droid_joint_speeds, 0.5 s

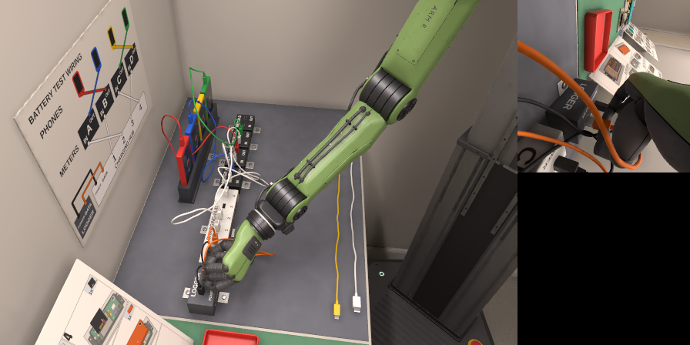R joints 9 10 55 4 -61, 584 -310 70, 62 -64 -47, 72 69 1, 3, tips 16 33 107, 18 58 109, 7 45 62, -10 43 55. Torso joints 925. Base. Camera 808 88 824, -47 -50 -73, -72 69 0

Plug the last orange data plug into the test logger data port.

[0.01, 0.00, -0.03, 0.02, 0.00, 1.00, 0.000, 0.000, 0.000, 0.000, 0.000, 0.000, 0.000, 0.000, 0.000, 0.000, 0.000, 0.000, 0.000, 0.000, 0.000, 0.000]
